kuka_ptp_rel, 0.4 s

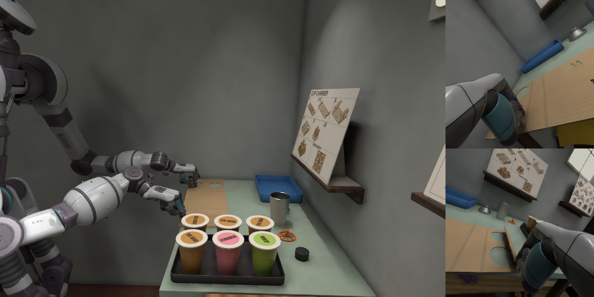R joints 32 22 -54 106 -28 -82 85, 654 -39 833, 41 -2 -91, 82 -43 38, 0, tips 30 55 100, 24 69 156, 8 54 93. L joints 14 27 -11 102 -16 -53 45, 693 383 817, 36 22 -91, -87 -28 -41, 0, tips 30 -53 100, 26 -59 153, 8 -55 93. Torso joints 549. Base. Camera 764 -992 1335, 6 97 -22, 100 -6 2

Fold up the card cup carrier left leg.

R: PTP_REL {A1 0.37, A2 0.08, A3 -0.45, A4 -0.78, A5 1.05, A6 0.32, A7 0.13}
R: SET_index({index_x 0.7, index_y -3.9, index_z -1.7})
L: PTP_REL {A1 0.07, A2 0.03, A3 0.03, A4 0.33, A5 0.11, A6 -0.30, A7 -0.13}
L: SET_index({index_x 0.4, index_y 0.6, index_z -0.2})
SET_base({forward 0.2, left 0.3, turn_left 0.04})
